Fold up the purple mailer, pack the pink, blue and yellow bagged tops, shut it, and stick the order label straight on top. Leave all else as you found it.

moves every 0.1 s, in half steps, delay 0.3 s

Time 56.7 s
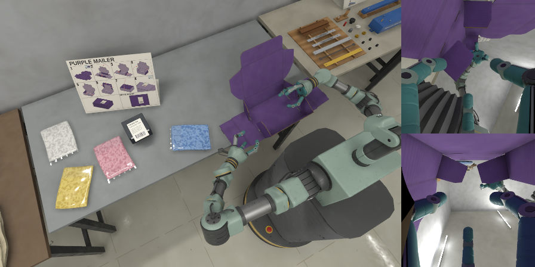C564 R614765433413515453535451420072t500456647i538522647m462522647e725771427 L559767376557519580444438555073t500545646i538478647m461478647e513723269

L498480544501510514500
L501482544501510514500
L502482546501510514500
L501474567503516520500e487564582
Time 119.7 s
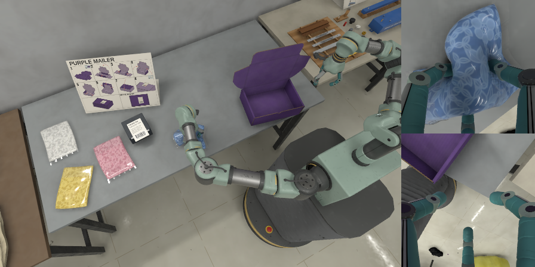C564 R653739443500600500589500545073t500456647i538522647m462522647e721700439 L487788387506600501600494505047t500541647i523485648m478487648e506726320

hold
hold
hold
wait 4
L500496497
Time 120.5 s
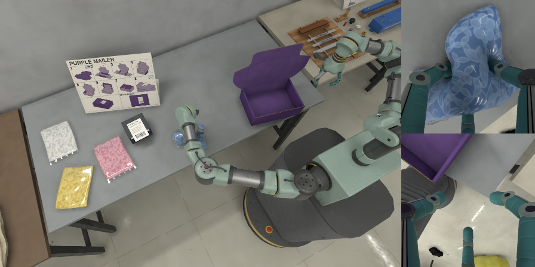C564 R653739443500600500589500545073t500456647i538522647m462522647e721700439 L487788387506600501600494505046t500541647i523486648m478487648e506726320

L500482497
L500460497
L500432497
L503408498
L503388498
L506374501
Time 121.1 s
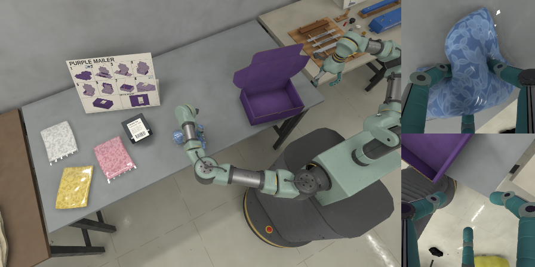C564 R653739443500600500589500545073t500456647i538522647m462522647e721700439 L487783387506600501600494505045t500540647i522486648m478487648e506723319

L518372507
L539380515500498500500
L576412530498496501500
L607444545498494501500
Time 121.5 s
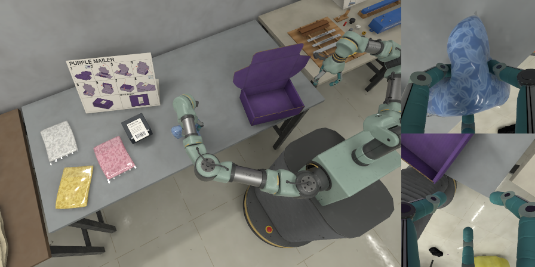C564 R653739443500600500589500545073t500456647i538522647m462522647e721700439 L487762387506600501600494505044t500539647i522487648m478487648e507713320

L628470556500494503500
L635480558500492503500e515502559
L636482560500492500500
L636482560500492500500
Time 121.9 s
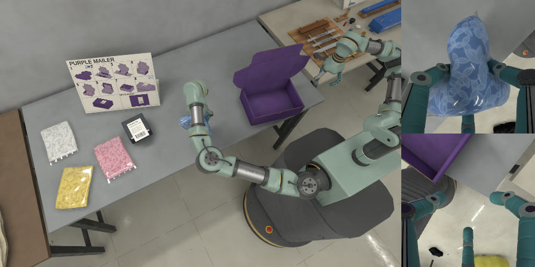C564 R653739443500600500589500545073t500456647i538522647m462522647e721700439 L503750395504600501600496508044t500539647i522487648m478487648e509706326

L635482558500494500500
L635482558500494503500
L634482557501494502500
L635482558501492502500e553498596
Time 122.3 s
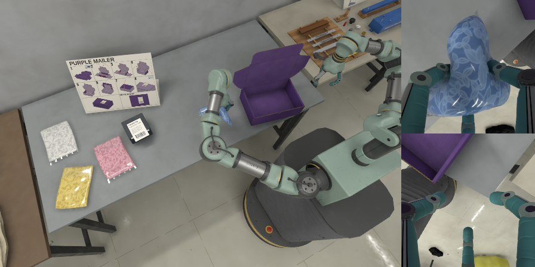C564 R653739443500600500589500545073t500456647i538522647m462522647e721700439 L528747406503600500599497513044t500539647i522487648m478487648e513706338

L634484557500492500500e562500601
L634484557500492500500
L632482558500494500500
L632482558501494502500
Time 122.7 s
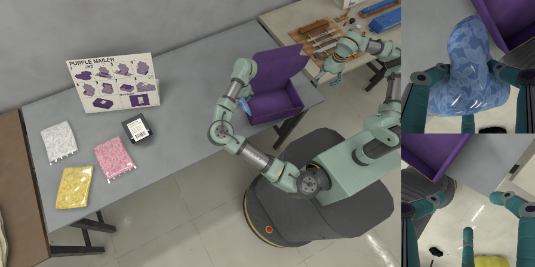C564 R653739443500600500589500545073t500456647i538522647m462522647e721700439 L552744417502600500599498517044t500539647i522487648m478487648e522705355

L634482557501494502500
L634482557501492502500e605490586
L632482558501492502500e614490581
L624484554501492502500e614490571
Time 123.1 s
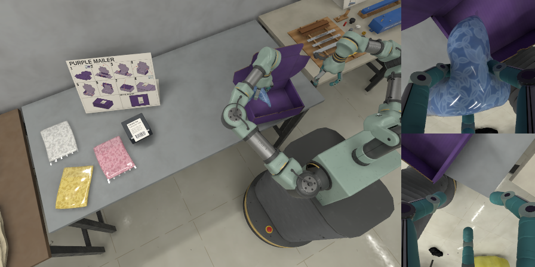C564 R654740443500600500589500545073t500456647i538522647m462522647e721700439 L576742428501600500598499521044t500539647i522487648m478487648e537702371

Re495508504 L585488536e582492546
L541492514
hold
hold
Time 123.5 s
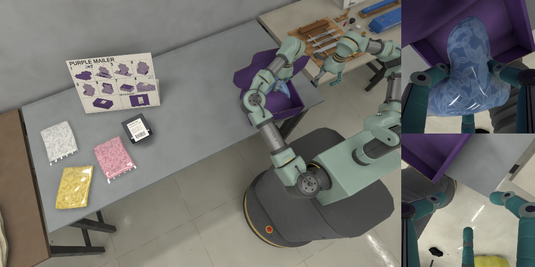C564 R654739443500600500589500545073t500456647i538522647m462522647e721700439 L598739438500600500597500526044t500539647i522487648m478488648e557699384

hold
hold
L500498497
L499498496
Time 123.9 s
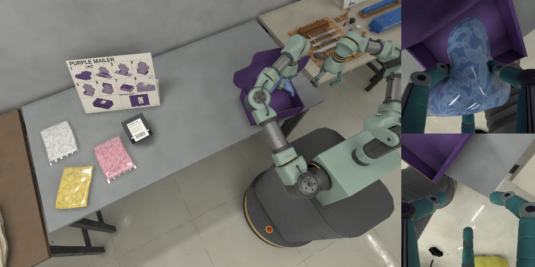C564 R653739443500600500589500545073t500456647i538522647m462522647e720701439 L599739438500600501597500526044t500539647i522487648m478488648e557699384

L495498494
hold
L496498495
hold
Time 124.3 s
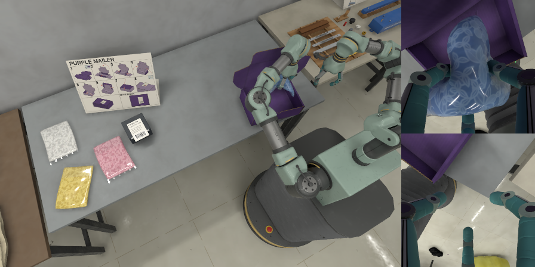C564 R654740443500600500589500545073t500456647i538522647m462522647e720701439 L599739438500600501597500526044t500539647i522487648m478488648e557700384

hold
hold
hold
hold
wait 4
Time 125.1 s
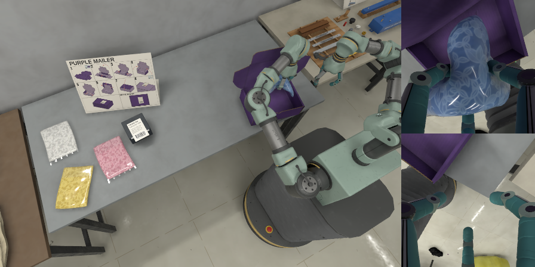C564 R654740443500600500589500545073t500456647i538522647m462522647e720701439 L599739438500600501597500526044t500539647i522487648m478488648e557700384

hold
L500534497
L502570496
L499600496
L498604497
L498608497e489588508
L500608497500500500500
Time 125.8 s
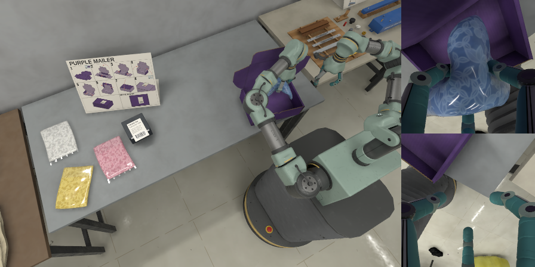C564 R654740443500600500589500545073t500456647i538522647m462522647e720701439 L599749438500600500597500526044t500539647i522487648m478488648e555707385

L500608497
L500604497
L499590496
L499570496
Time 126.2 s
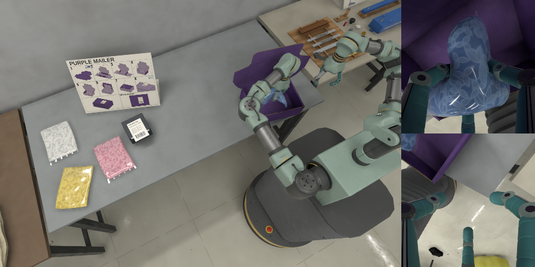C564 R654739443500600500589500545073t500456647i538522647m462522647e720701439 L599769438500600500597500526044t500539647i522487648m478488648e553722386

L499540496
L500518497
hold
hold
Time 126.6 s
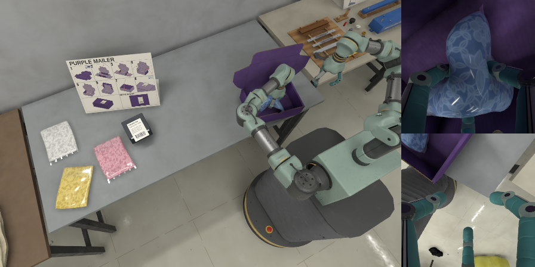C564 R654739443500600500589500545073t500456647i538522647m462522647e720701439 L599784438500600500597500526043t500538647i522487648m478488648e552732385

hold
hold
hold
hold
hold
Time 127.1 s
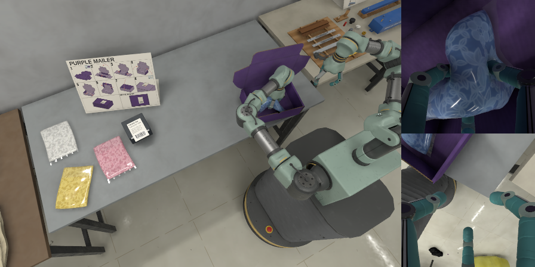C564 R654740443500600500589500545073t500456647i538522647m462522647e720701439 L599784438500600500597500526043t500538647i521487648m478488648e552732385

Lt500504500i502500499m498499499
Lt500520500i509496500m492495500
Lt500517501i514493503m486492503
Lt500512500i514492502m486492502
Lt500506501i514492501m486492501
Lt500505501i515492500m485492500
Lt500505501i515492499m485492499
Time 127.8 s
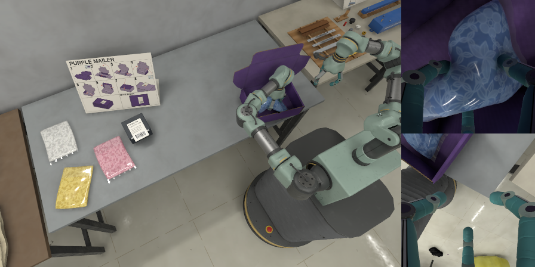C564 R654740443500600500589500545073t500456647i538522647m462522647e720701439 L599784438500600500597500526080t500559648i537478650m463479650e552732385

Lt500505501i514492498m485492498
Lt500506500i513492497m488492497
Lt500506500i510494498m490494498
Lt500507499i508495498m493495498
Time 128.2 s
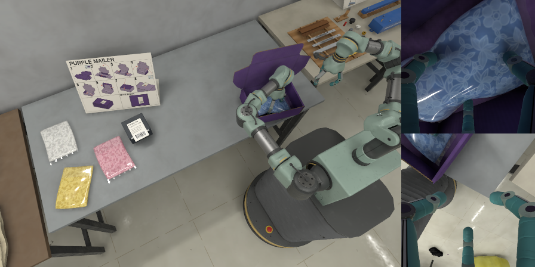C564 R654740443500600500589500545073t500456647i538522647m462522647e720701439 L599784438500600500597500526114t500566649i556468649m444468649e552732385

Lt500506499i506496499m494497499
Lt500506499i505497499m495497499
L499494498t500504499i501499500m498499500
L499478498t500506499i502499500m497498500
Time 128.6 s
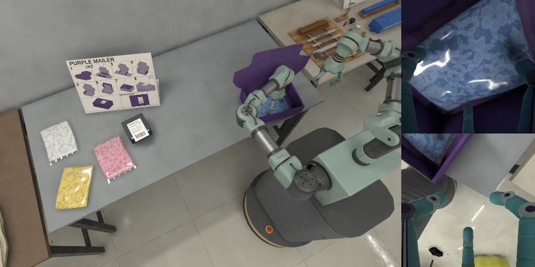C564 R654740443500600500589500545073t500456647i538522647m462522647e720701439 L599784438500600500597500526136t500574648i567461647m434462647e552732385

L499458496e501482502
L499432496
L497414492
L479398479500498500500
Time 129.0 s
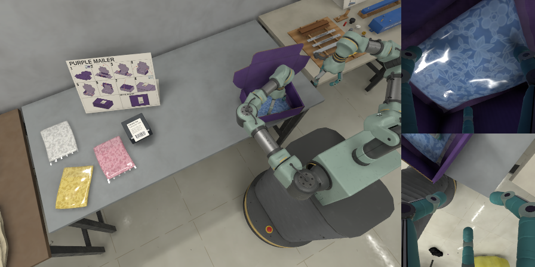C564 R654740443500600500589500545073t500456647i538522647m462522647e720701439 L599781438500600500597500526142t500581647i571459647m429459647e552730385

L459398456500494500500
L432412431500492500500
L415432414500490500500e416466436
L403446405499488498500e409478423
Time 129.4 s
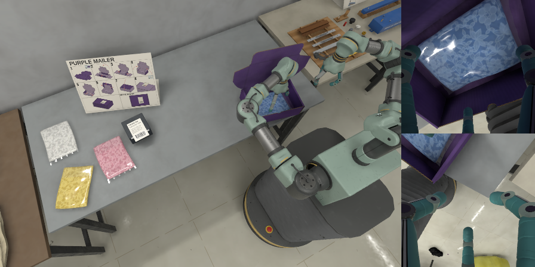C564 R654740443500600500589500545073t500456647i538522647m462522647e720701439 L596765435500600501596500527142t500582647i571459647m429459647e549719383

L401450402499488498500e410482415
L401450402498488501500e414480407
L402450401498488501500e422474401
L402450401498488501500e427476394
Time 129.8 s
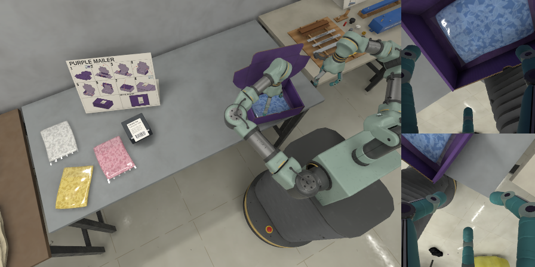C564 R653739443500600500589500545073t500456647i538522647m462522647e720701439 L579754419500600501594499534142t500582647i571459647m429459647e532714370

L402450401499486498500e435470388
L401450402500488500500e443472385
L407454407500488500500
L437468437498492501500
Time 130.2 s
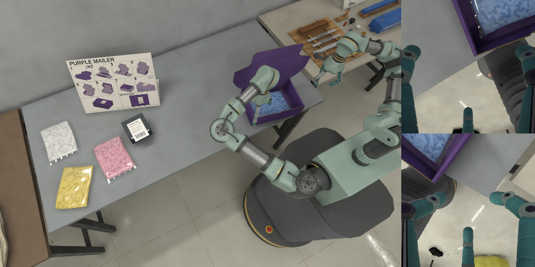C564 R654739443500600500589500545073t500456647i538522647m462522647e720701439 L562745401500600501591500541142t500582647i571459647m429459647e519709350

L471484469
hold
L503498500
hold
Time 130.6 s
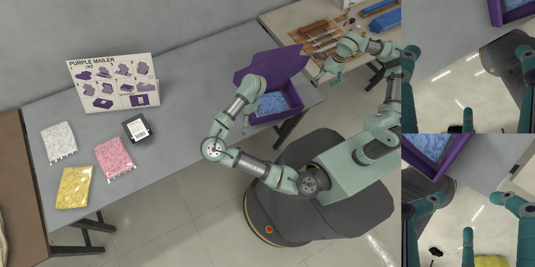C564 R653739442500600500589500545073t500456647i538522647m462522647e720701439 L549739389500600501589500546142t500582647i571459647m429459647e512705335

hold
hold
B500501500
B501505501
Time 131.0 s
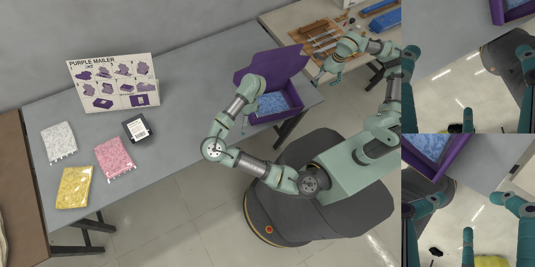C564 R653740443500600500589500545073t500456647i538522647m462522647e720701439 L549739389500600500589500546142t500582647i571459647m429459647e512705335

B502512502
B504519504
B505525505
B506531506
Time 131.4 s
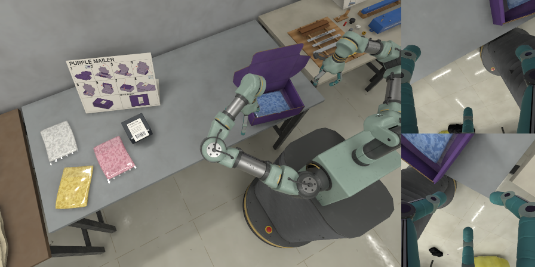C564 R652740442500600500589500546073t500456647i538522647m462522647e718701439 L548739389499600500589501546142t500582647i571459647m429459647e510705334

B507537507
B508542509
B509547510
B509552510
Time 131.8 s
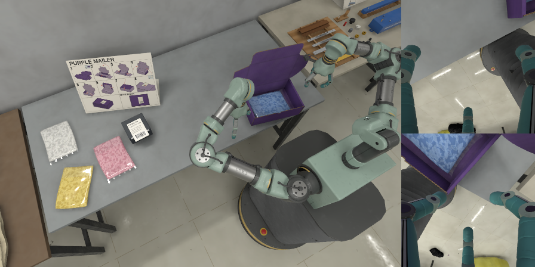C564 R637740439500600500588500547073t500456647i538522647m462522647e704701437 L533739383500600500588500548142t500582647i571459647m429459647e498705328

B510556511
B511560512
B512564513
B512568513
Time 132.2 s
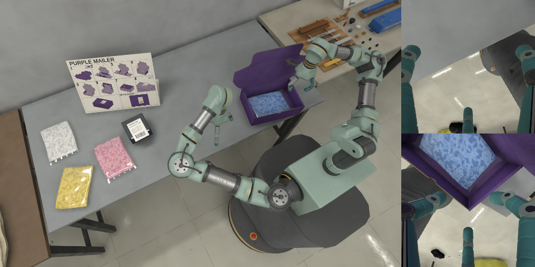C564 R613740432500600500587500550073t500456647i538522647m462522647e680701432 L511739373500600500587500550142t500582647i571459647m429459647e477705317

B513570514
B513572515
B513574515
B513575515
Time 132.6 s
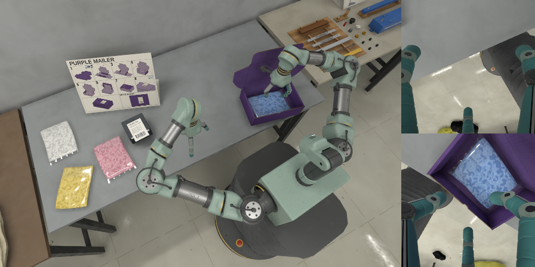C564 R581740422500600500585500553073t500456647i538522647m462522647e648701424 L482739359500600500585500553142t500582647i571459647m429459647e450705302

B514575515
B514574515
B514574514
B513573514
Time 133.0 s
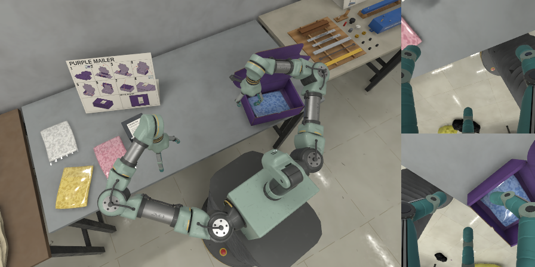C564 R547739409500600500582500557073t500456647i538522647m462522647e613701415 L450739342500600500582500557142t500582647i571459647m429459647e421705283

B513571514
B512569514
B512566513
B512563513
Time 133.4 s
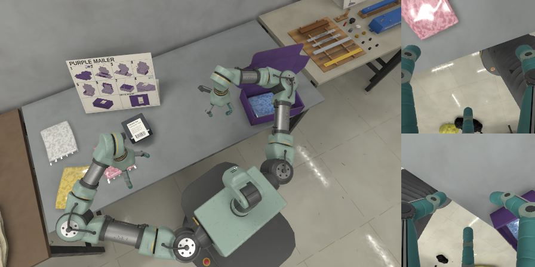C564 R513739395500600500580500560073t500456647i538522647m462522647e580701404 L419739324500600500580500560142t500582647i571459647m429459647e393705264

B511559512
B510555511
B509550510
B508545509
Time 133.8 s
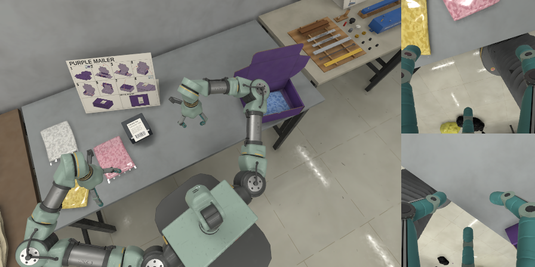C564 R484739382500600500578499563073t500456647i538522647m462522647e551701393 L393739308500600500577500563142t500582647i571459647m429459647e369705247

B507539508
B507534506
B506528505
B504522504
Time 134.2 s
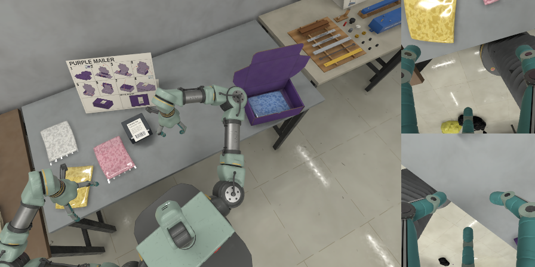C564 R464739371501600500576499565073t500456647i538522647m462522647e530701384 L375739295500600500576500565142t500582647i571459647m429459647e353705233

B503516504
B502509502
hold
hold
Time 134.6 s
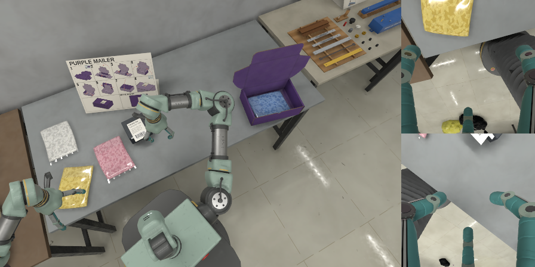C564 R453739366501600500575499566073t500456647i538522647m462522647e520701380 L366739288500600500575500566142t500582647i571459647m429459647e344705227

hold
hold
hold
R447514490500470500500t500499500i501501500m499501500
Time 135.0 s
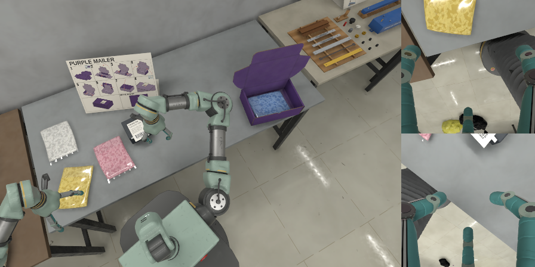C564 R453740366500600500575500566073t500456647i538522647m462522647e519701380 L366739288500600500575500566142t500582647i571459647m429459647e344705226

R397530483500440500500t500490500i509505500m491505500
R359544476500416500500t500482500i516509500m484509500
R352544477500412500500t500477500i521512500m479512500
R353544476500412500500t500474500i522513500m478513500
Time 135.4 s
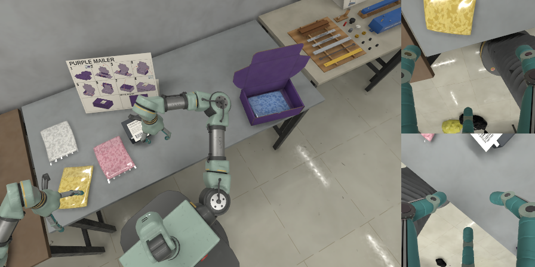C564 R445742365500600500564500577078t500453647i540523647m460523647e511701380 L366739288500600500575500567142t500582647i571459647m429459647e344705226

R355544477501412502500t500480500i517510500m482510500
R356544476501412502500i511507499m489506499
R356544476500412503500t500495499i505503499e363522446
R355544477500412503500
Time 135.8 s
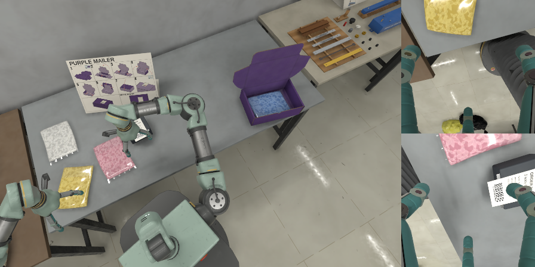C564 R418750361501600500514500599138t500422647i566538647m434538647e486701376 L365739288500600500575500567142t500582647i571459647m429459647e343705226

R363542478500418503500
R406528486501442502500
R457512493t500501500
hold
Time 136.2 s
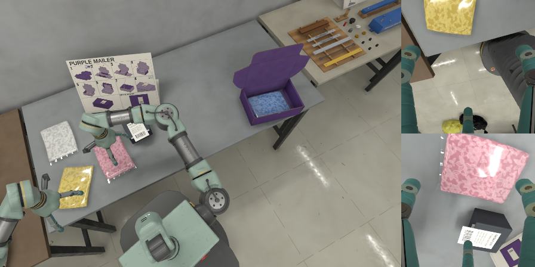C564 R392759357501600499461501592142t500417646i571541646m429541647e462704364 L365739288500600500575500567142t500582647i571459647m429459647e343705226

hold
hold
hold
hold
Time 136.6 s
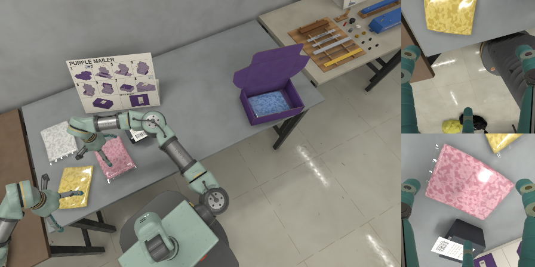C564 R386761356501600500450500586142t500418646i571541646m429541647e457705360 L365739288500600500575500567142t500582647i571459647m429459647e344705226

R502534503496498498500
R503570510493494498500
R504596512492494496500
R503594510493496498500
